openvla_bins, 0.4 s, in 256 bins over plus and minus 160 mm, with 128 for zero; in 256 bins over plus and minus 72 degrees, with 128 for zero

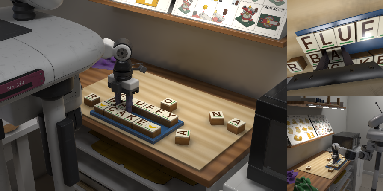R -72 44 1541, -1 90 45, 75 30 -59, 40. Base. Camera 1624, 0 -89 -45

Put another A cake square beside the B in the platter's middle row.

128 128 128 128 128 128 112 128 128 128
